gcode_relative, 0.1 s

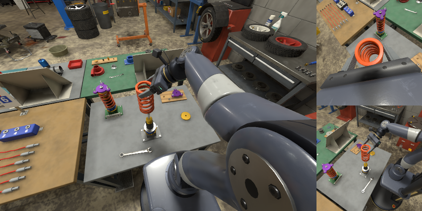R 383 89 453, 36 66 -67, 88 -47 0, 77. Base. Head -16 52. Camera 13 133 801, 60 -17 -78, -27 -96 0

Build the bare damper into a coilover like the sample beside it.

G91 G1 X-0.3 Y-0.7 Z-0.1 A0.0 B0.0 C-0.3 S67.4
